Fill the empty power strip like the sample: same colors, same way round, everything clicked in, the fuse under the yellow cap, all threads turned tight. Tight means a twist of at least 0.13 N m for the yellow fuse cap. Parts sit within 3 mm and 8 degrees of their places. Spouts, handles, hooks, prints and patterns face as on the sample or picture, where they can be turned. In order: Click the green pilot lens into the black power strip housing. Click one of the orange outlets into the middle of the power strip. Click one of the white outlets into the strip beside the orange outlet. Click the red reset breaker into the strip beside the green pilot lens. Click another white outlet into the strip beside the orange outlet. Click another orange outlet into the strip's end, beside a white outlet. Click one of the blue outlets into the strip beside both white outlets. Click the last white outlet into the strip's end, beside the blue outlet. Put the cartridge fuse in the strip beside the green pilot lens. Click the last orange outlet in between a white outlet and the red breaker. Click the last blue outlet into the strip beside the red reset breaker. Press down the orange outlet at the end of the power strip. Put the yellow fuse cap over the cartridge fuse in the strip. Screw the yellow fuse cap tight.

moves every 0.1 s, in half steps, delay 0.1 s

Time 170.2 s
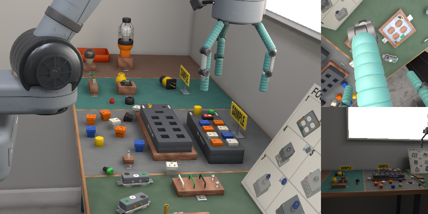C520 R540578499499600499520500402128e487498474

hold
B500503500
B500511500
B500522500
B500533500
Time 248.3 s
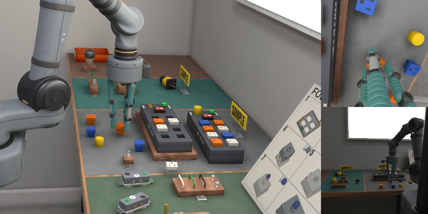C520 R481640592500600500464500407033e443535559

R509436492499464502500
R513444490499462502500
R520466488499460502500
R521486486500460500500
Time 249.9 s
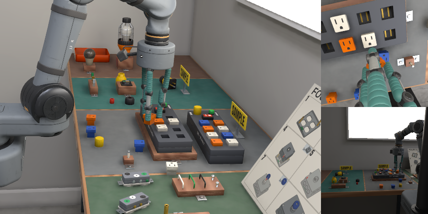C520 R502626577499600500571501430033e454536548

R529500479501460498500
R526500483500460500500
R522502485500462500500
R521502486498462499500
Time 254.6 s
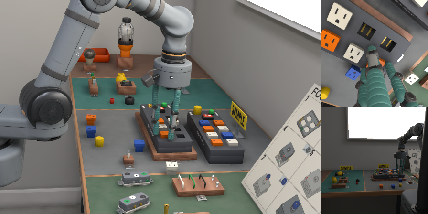C520 R513635570498600500600502494040e464540545

R497476498
R497486495498500499468
R498498496
R498506499500500500500
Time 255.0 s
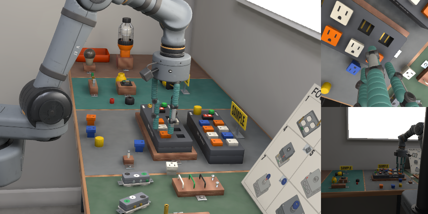C520 R512631569499600500600501494037e462539543

R500512500
R501514498
R500512500
R500508500
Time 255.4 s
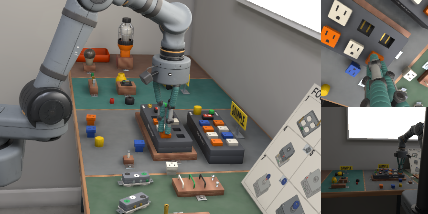C520 R512633569499600500600501494007e463539543

R500506500
R500504500
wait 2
R500514500
R500526500
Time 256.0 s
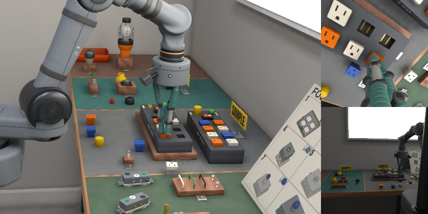C520 R512634569499600500600501494007e463539543

R500534500
R500542500
R500544500
R500542500
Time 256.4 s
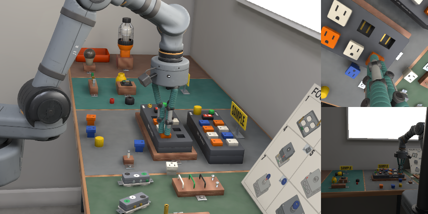C520 R512634569501600501600499494007e463539543

R500526500
R500510500
R500506500
hold
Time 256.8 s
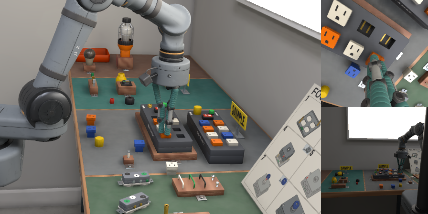C520 R512634569500600500600500494007e463540544

hold
R500518500
R500528500
R500536500
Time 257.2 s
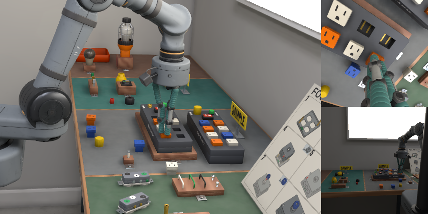C520 R512634569500600500600500494007e463539544

R500544500
hold
R500546500
hold
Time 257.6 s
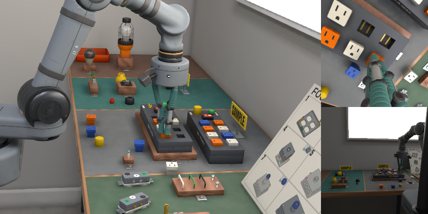C520 R512634569501600501600499494007e463539544

hold
R500548500
R500546500
R500528500
R500510500
R500506500
